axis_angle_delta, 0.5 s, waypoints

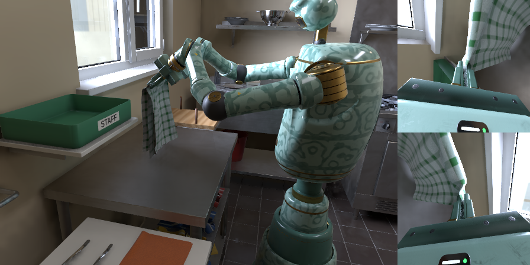R 652 -88 1204, 76 1 -64, 64 -1 76, 4. L 653 75 1205, 76 -1 -64, -64 1 -76, 5. Base. Camera 204 1117 1413, 22 -91 -34, -97 -24 3

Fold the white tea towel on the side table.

right position: -0.1 0.0 0.1; gripper: 0.1
left position: 0.0 0.0 0.0; gripper: 0.6
